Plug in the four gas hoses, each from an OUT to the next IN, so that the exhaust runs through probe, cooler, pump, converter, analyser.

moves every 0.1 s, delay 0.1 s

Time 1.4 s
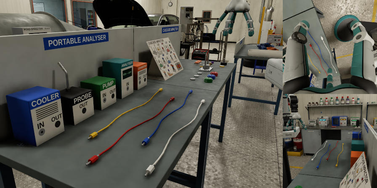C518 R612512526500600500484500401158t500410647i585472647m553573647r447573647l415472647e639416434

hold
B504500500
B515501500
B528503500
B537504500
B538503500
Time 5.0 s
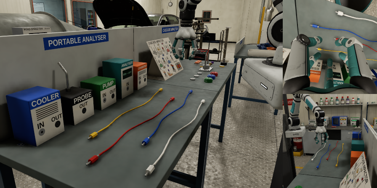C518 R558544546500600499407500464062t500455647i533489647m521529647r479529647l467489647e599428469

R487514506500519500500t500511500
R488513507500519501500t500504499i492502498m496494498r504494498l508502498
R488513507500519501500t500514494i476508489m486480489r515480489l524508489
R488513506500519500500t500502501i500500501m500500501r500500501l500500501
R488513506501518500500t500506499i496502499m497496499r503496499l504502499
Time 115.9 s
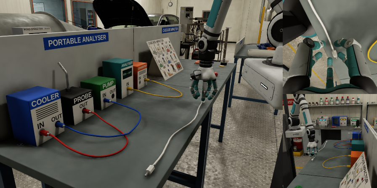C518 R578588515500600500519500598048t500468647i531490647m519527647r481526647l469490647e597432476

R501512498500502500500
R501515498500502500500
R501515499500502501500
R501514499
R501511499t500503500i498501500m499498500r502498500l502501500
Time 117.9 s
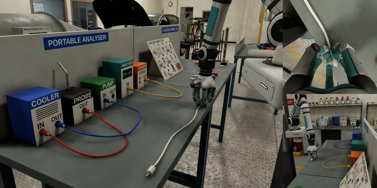C518 R579598514500600500522500598012t500486646i515495646m508513645r490509645l494497641e594439484

hold
R500497499r505498498l498500501
R499488500i494502497
R498478503500499500500t500505497i492502496m496493496r506496497l500501500
R494471508500494500500t500510494i485505491m492487492r510491492l507503496
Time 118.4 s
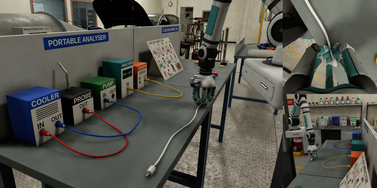C518 R579596514500600500522500598013t500486646i515495646m508513646r490509645l493497642e594437482

R489469513500488500500t500516490i477507485m487481486r515484486l514505490
R486474517500484499500t500517489i476508483m487480484r516483484l514506489
R484480519500482499500i476508483m487479484r516483484l514506489
R481485522501482500500i476508483r516483484
R480488524501482500500t500517489i475509482m487479483r517482483l515506488
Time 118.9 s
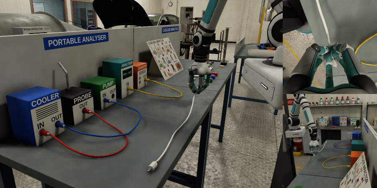C518 R572582522500600500499500600010t500488645i514495645m506512645r490508644l496497641e596432475

R480492525501482500500m487478482l516507487
R479494525501482500500t500518488i474509481m486478482r518482482
R478496526501482500500
R478497526501482500500t500516490i477508484m488480485r516484485l513506490
R478499526501482501500t500511493i482506489m492485489r513489490l508504494
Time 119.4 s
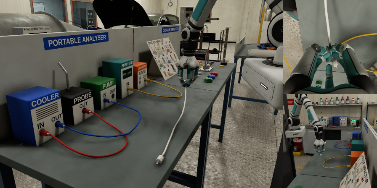C518 R559577537500600502462498592009t500488645i514495645m506512645r490508644l496497641e591437480

R478500526501482501500
R478501526501482500500
R478502525501482500500
R478503524501482501500
R479504523501482501500
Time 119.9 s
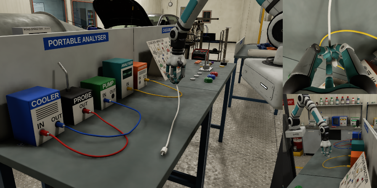C518 R548578551499600503435497576010t500488645i514495645m506512645r490508644l496497641e586444486

R480504522501482501500
R481504521501482501500
R482504519501482501500
R482505517501482501500
R483505515501482501500
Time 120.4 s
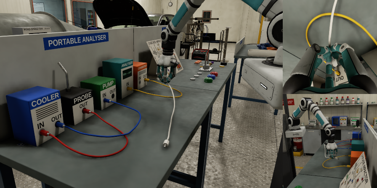C518 R536581563497600503413496550010t500488645i514495645m506512645r490508644l496497641e581455493

R484505514501482500500
R484506513501482501500
R484507511501484501500
R485506510501491501500
R487506508500497500500
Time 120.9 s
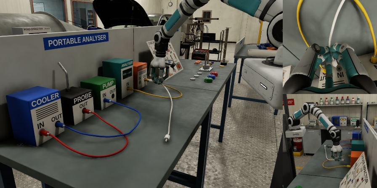C518 R526586572495600502401495516010t500488645i514495645m506512645r490508644l496497641e575469498

R491504505
R494502503
R497500501501500501500
Rt500512493i481506488m491484489r513488489
Rr513487489l509505493
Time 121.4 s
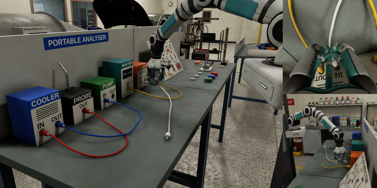C518 R522588574495600502401495515010t500488645i514495645m506512645r490508644l496497641e574473499

Rt500513492i480507487m490483488r514487488l510505492
Rt500514491i479507486m490482487r514486487l511505491
Ri478507485m489481486r515485486l512505491
Rt500515491
R500498498t500515490i477508484m488480485r516484485l513506490
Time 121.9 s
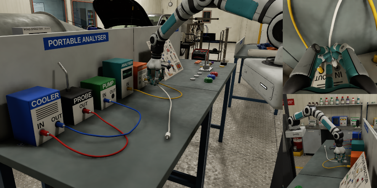C518 R522588574495600503401494515010t500488645i514495645m506512645r490508644l496497641e574473499

Rt500516490i476508483m488480484r516484484l514506489
Rt500517489m487479483r517483483l515506488
Ri475509482m487478483r517482483
Rt500518488i474509481m486478482r517482482l516507487
Ri473509480m486477481r518481481l516507486
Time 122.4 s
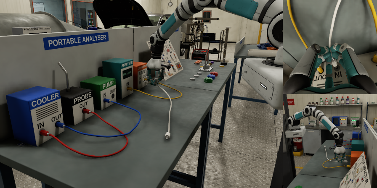C518 R521588574495600503401494515009t500488645i514495645m506512645r490508644l496497641e574473499

Rl517507486
Rt500519487i472509479m485476480r519480480l518507485
Rt500520486i471509478m485475479r519480479l518508484
Ri470510477m485475478r520479478l519508483
hold
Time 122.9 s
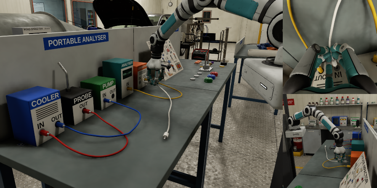C518 R521588574495600503401494515009t500488645i514495645m506512645r490507644l496497641e574473499

hold
hold
R497499501499499499500
R493499504499498497500
R492501504
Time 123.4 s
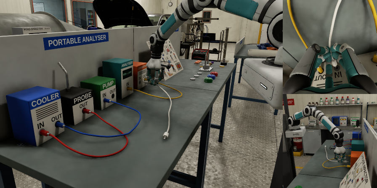C518 R521588574495600502401495515009t500488645i514495645m506512645r490507644l496497641e573474500

R494501502
R496501501
R497501501
R497501501
R497500501
